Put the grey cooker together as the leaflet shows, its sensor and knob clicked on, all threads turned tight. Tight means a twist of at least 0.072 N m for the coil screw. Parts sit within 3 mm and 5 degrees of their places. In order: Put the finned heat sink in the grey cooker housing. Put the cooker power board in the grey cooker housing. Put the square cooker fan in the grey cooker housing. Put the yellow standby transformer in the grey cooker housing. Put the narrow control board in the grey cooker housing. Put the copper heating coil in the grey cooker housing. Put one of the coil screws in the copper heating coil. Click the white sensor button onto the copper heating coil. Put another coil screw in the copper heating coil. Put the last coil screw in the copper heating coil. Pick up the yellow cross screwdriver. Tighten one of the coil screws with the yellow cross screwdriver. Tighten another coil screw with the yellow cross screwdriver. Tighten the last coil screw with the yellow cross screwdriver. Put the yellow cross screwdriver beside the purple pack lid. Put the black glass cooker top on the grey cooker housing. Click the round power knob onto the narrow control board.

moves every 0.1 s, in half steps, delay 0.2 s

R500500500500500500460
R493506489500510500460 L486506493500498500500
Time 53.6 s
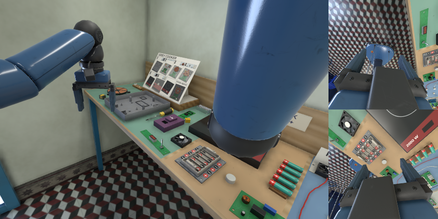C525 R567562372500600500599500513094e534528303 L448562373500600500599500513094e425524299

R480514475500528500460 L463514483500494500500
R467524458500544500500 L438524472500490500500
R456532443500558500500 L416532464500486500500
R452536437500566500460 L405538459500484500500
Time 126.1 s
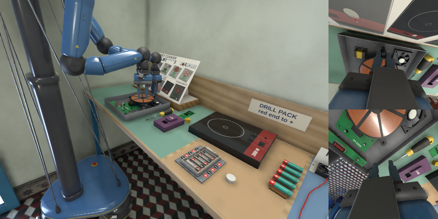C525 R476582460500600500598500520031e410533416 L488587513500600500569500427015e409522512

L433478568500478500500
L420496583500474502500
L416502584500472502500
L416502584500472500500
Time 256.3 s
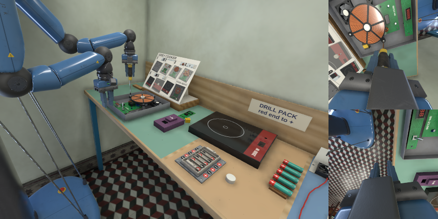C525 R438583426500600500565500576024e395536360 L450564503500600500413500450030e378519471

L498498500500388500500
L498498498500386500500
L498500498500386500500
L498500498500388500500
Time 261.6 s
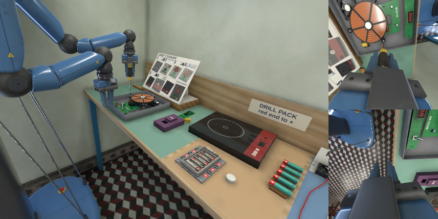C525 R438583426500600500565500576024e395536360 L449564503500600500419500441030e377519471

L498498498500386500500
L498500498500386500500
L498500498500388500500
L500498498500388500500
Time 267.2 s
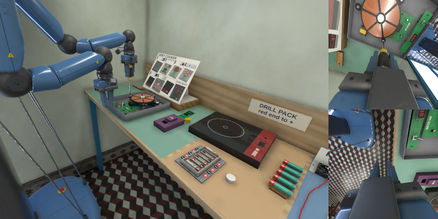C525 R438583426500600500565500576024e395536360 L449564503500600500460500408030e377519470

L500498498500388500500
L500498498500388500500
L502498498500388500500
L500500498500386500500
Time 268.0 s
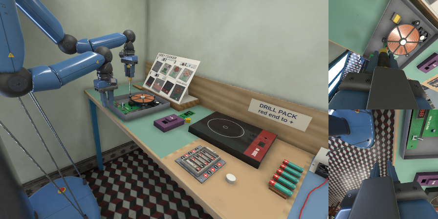C525 R438583426500600500565500576024e395536360 L449564502500600500599500484030e377520470

L502498500500386500500
L502500500500388500500
L502500500500388500500
L502500500500396500500
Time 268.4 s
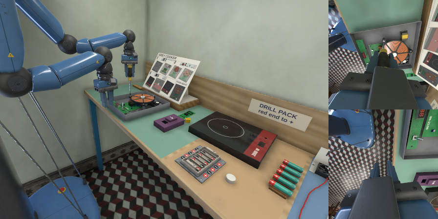C525 R438583426500600500565500576024e395536360 L449564502500600500583500556030e378519470

L500502502500434500500
L500508498502480500500
L500510496502520500500
L498508498500548500500
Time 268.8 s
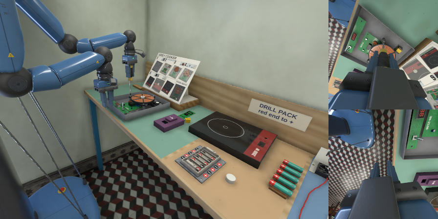C525 R438583426500600500565500576024e395536360 L450565503500600500536500593030e378519470

L498508500498580500500
L496508500498608500500
L496508502498618500500
L498508498500620502500
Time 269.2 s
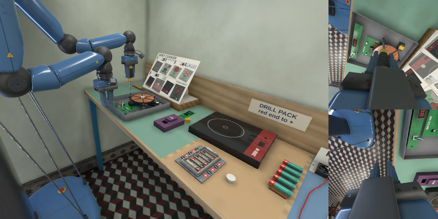C525 R438583426501600500565499576024e395536360 L450565502501600501581499559030e377519470

L498508500500620502500
L498508498500620502500
L494508502498622500500
L498508502498622502500
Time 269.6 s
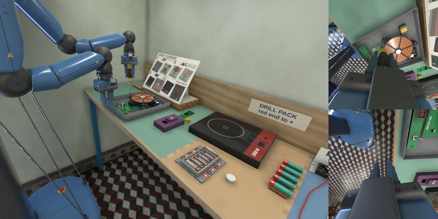C525 R438583426500600500565499576024e395536360 L449565502500600501597500475030e377519470

L496508500500620502500
L498510500500620502500
L498510502500620502500
L498510502500622502500
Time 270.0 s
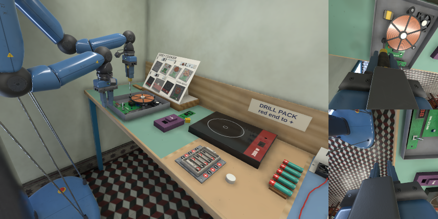C525 R438583426500600500565499576024e395536360 L449565503501600501550500413030e377520470

L498510502500622502500
L498510502500620502500
L498510502500620502500
L500510502500620502500
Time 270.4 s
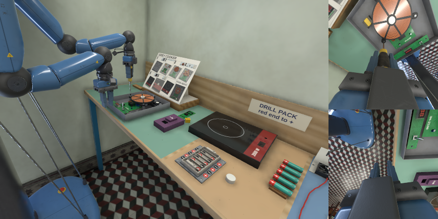C525 R438583426501600500565499576024e395536360 L449565503501600501463501407030e377520470

L500510502500620502500
L500510502500622502500
L500510500500622502500
L498510502500612500500
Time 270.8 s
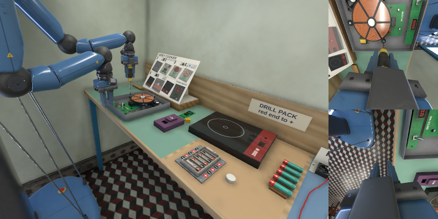C525 R438583426501600500565499576024e395536360 L449565503501600500404501471030e378519471

L498510502500570500500
L498510502500526500500
hold
hold
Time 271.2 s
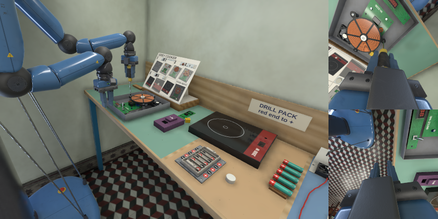C525 R438583426501600500565499576024e395536360 L450565503501600500406501534030e378519471

L498500500
L500494498502494502500
L500492502500454502500
L496494502500410500500
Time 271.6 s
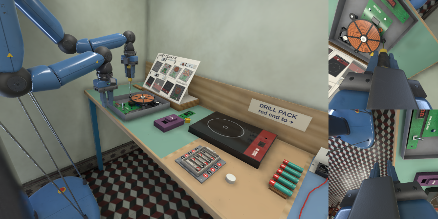C525 R438583426500600500565500576024e395536360 L450565503501600500406500533030e377519470

L496496500500392500500
L498498500500388500500
L500498500500388500500
L498500500500388500500
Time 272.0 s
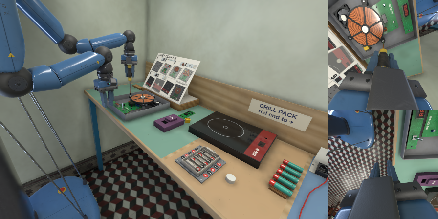C525 R438583426500600500565499576024e395536360 L449564503500600500408500460030e378519471

L498500500500388500500
L498500500500386500500
L498498498500386500500
L498498498500388500500
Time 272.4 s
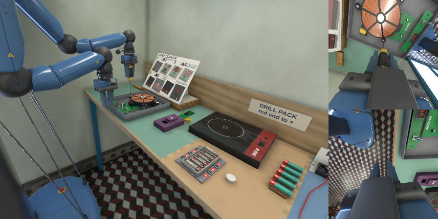C525 R438583426500600500565500576024e395536360 L449565503500600500470500405030e377519471

L500498498500388500500
L500500498500388500500
L500500498500386500500
L500500498500386500500
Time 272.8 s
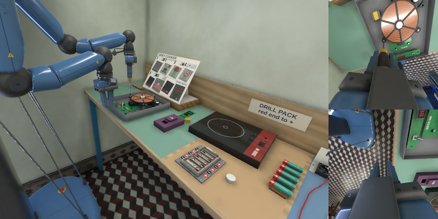C525 R438583426500600500565500576024e395536360 L449564503500600500543500410030e377519471

L502498498500388500500
L502498498500388500500
L500498496502388498500
L500498496502386498500
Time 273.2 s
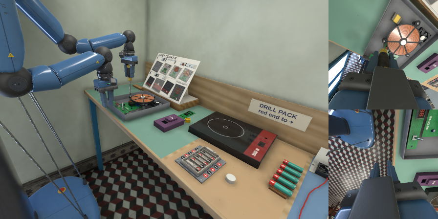C525 R438583426500600500565500576024e395536360 L449565503500600500599500484030e377519470

L502500500500386500500
L502500502498388500500
L502498502500388500500
L502500502500394500500
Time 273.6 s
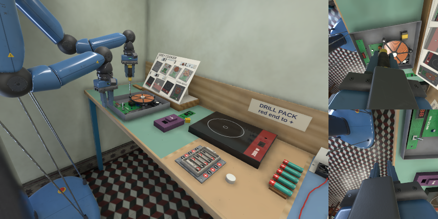C525 R438583426500600500565500576024e395536360 L449565502500600500583500556030e378519470

L500504500500434500500
L500508500500482500500
L498508500500520500500
L498508500500548500500
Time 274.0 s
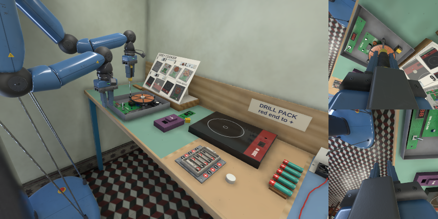C525 R438583426500600500565500576024e395536360 L450565503500600500536500593030e378519471

L496510498500580500500
L496510498500606500500
L496510500500618500500
L496510500500620502500
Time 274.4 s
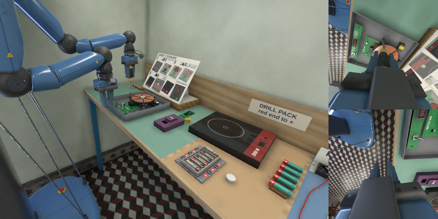C525 R438583426501600500565499576024e395536360 L449566502501600500580499560030e377519470

L496510500500622502500
L496510500500622502500
L496510500500620502500
L496510500500620502500
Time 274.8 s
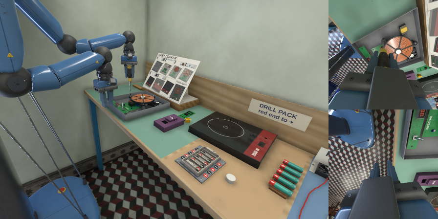C525 R438583426500600500565499576024e395536360 L449566502501600500599499485030e377520470

L496510502500620502500
L496510502500622502500
L496510502500622502500
L498510502500620502500
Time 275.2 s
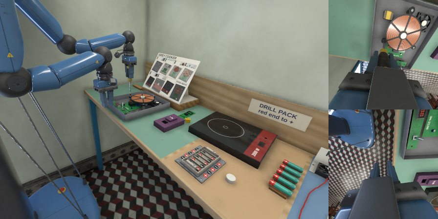C525 R438583426500600500565499576024e395536360 L449566503501600500550500413030e377520470

L500510502500620504500
L498510504500620502500
L498510502500620502500
L500510500502620502500
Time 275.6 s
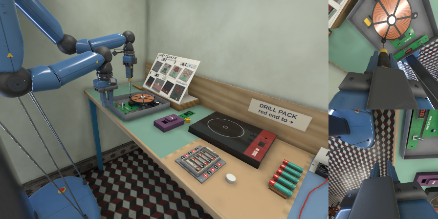C525 R438583426501600500565499576024e395536360 L449566503501600500463500407030e377519471

L500510500502620502500
L500510502500620502500
L500510502500620502500
L498510502500612500500
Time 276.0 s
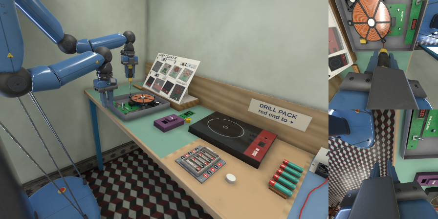C525 R438583426501600500565499576024e395536360 L450566503500600500402500482030e378519471

L498510502500572500500
hold
hold
L498510500502502500500
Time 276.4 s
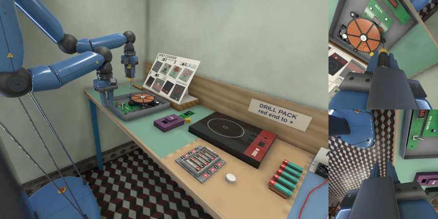C525 R438583426501600500565499576024e395536360 L450566503501600500406501535030e378519471

hold
L498510500
hold
L498502500
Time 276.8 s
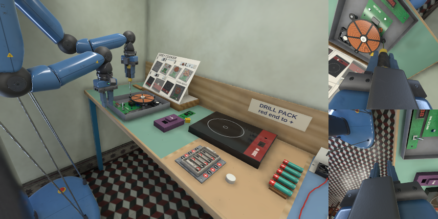C525 R438583426501600500565499576024e395536360 L450566503501600500407501536030e377519471

L500494502500494502500
L500492502500454502500
L498494502500410502500
L496498500500392500500
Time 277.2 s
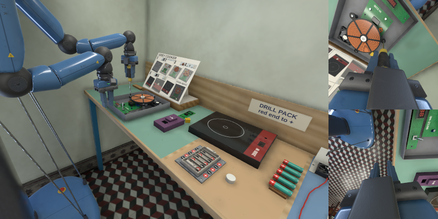C525 R438583426500600500565500576024e395536360 L450565503500600500402500521030e378519471

L494498500500388498500
L498498500500386500500
L500500500500388500500
L500500500500388500500
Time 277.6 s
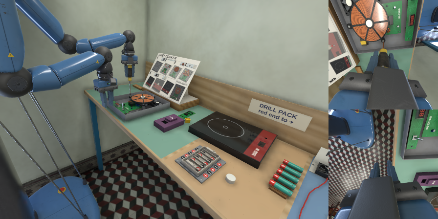C525 R438583426500600500565499576024e395536360 L449565503500600500426500433030e377519471

L498500498500386500500
L498498498500386500500
L498498498500388500500
L498498498500388500500
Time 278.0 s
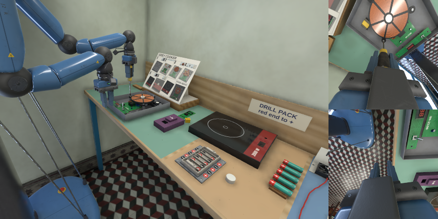C525 R438583426500600500565500576024e395536360 L449565503500600500502500400030e377520470

L500500498500388500500
L500500498500388500500
L502498498500386500500
L502498498500386500500
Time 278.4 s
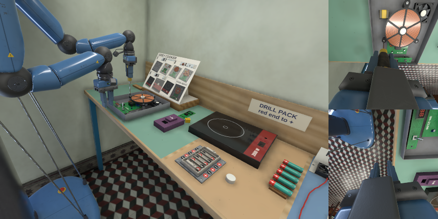C525 R438583426500600500565500576024e395536360 L449565503500600500577500436030e377520470

L502500498500388500500
L502500500500388500500
L498498500500388498500
L498498498502388498500
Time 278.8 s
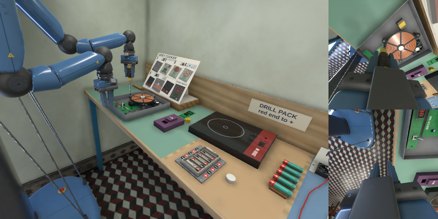C525 R438583426500600500565500576024e395536360 L449565503500600500600500505030e378519470

L500500500500386500500
L502500500500386500500
L502500500500396500500
L502504500500436500500
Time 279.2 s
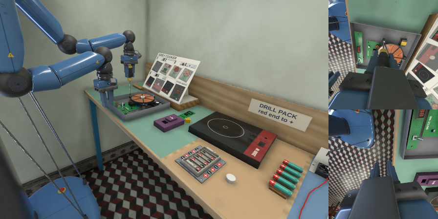C525 R438583426500600500565500576024e395536360 L449565503500600500561500579030e377519470

L500508500500480500500
L498508500500518500500
L496510500500548500500
L498510498500582502500
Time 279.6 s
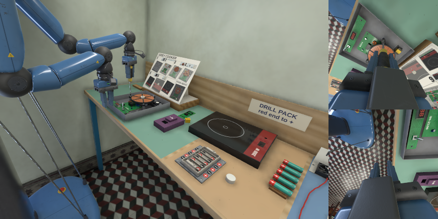C525 R438583426500600500565499576024e395536360 L450566503501600500542500591030e377519470

L498510500500608502500
L496510500500618502500
L496510498500620502500
L496510500500620502500
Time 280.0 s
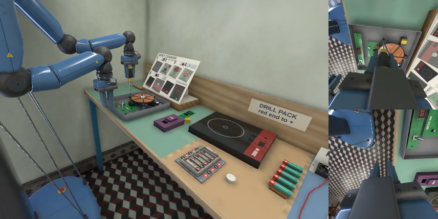C525 R438583426500600500565499576024e395536360 L449566502501600500596499530030e377520470

L496510500500622502500
L496510500500622502500
L496510502500620502500
L494510502500620502500
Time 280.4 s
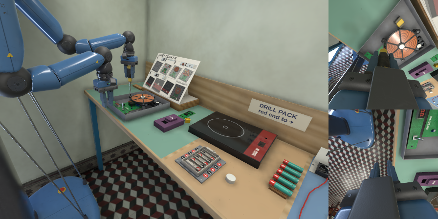C525 R438583426501600500565499576024e395536360 L449566502501600501582500443030e377520470

L496510502500622502500
L498510502500622504500
L498510502500620504500
L498510502500620502500
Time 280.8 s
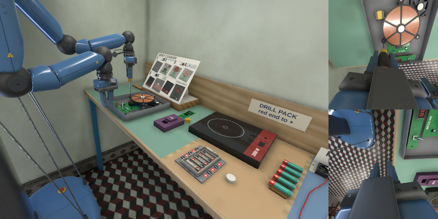C525 R438583426501600500565499576024e395536360 L449566503501600500518500402030e377520470

L498510502500622502500
L498510504500622502500
L498510502500620502500
L498510500502620502500
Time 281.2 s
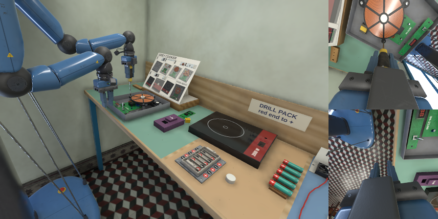C525 R438583426501600500565499576024e395536360 L449566503501600500426500433030e377519471

L500510500502622502500
L500510502500620502500
L500512502500612502500
L498510502500572500500
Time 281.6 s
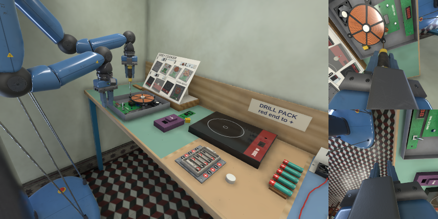C525 R438583426501600500565499576024e395536360 L450566503500600500401501515030e378519471

hold
hold
hold
L498502500502502502500
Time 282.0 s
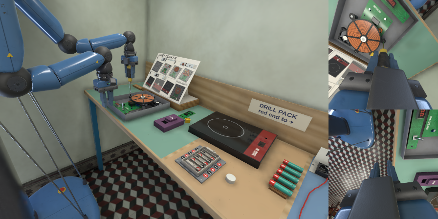C525 R438583426501600500565499576024e395536360 L450566503501600499406501535030e377519471

L498496500502494502500
L498494502500454502500
L496494502500410500500
L496496500502392500500
L498498498502388502500
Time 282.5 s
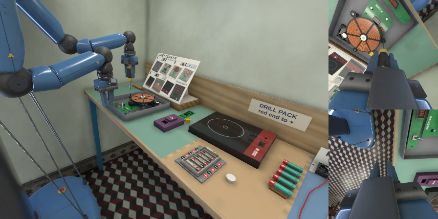C525 R438583426500600500565500576024e395536360 L450565503500600500401501512030e377519471

L498498500500388502500
L498498500500388500500
L498500500500388498500
L498500500500386498500
